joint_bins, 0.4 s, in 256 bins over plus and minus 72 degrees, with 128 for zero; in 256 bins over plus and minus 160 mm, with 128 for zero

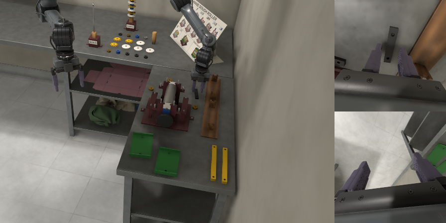R joints -29 -4 9 132 19 -93 -17, 283 -321 252, 17 -4 -98, 21 98 0, 94. L joints 4 32 -16 68 -54 -50 24, 366 374 36, -1 0 -100, 61 79 -1, 36. Torso joints 658. Base. Camera 1395 -779 1084, -57 53 -62, 61 78 10

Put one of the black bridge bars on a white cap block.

128 128 128 128 128 128 128 255 130 127 124 121 135 131 122 99 128 128 128 128
